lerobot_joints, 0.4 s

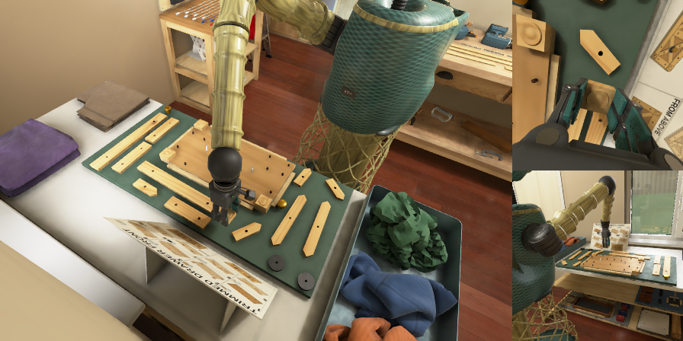R joints 120 5 33 84 -42 -50 -58, 833 2 100, 1 0 -100, 98 22 1, 44. Torso joints 614. Base. Camera 1118 338 825, -50 -41 -76, -69 72 7
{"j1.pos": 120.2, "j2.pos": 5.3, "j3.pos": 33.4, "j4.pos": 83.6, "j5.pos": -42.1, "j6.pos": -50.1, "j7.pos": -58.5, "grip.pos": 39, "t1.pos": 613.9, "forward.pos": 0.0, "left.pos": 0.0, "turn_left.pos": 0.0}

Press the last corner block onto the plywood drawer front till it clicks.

{"j1.pos": 127.7, "j2.pos": 6.2, "j3.pos": 31.8, "j4.pos": 99.2, "j5.pos": -44.2, "j6.pos": -43.4, "j7.pos": -51.4, "grip.pos": 31, "t1.pos": 613.9, "forward.pos": 0.0, "left.pos": 0.0, "turn_left.pos": 0.0}
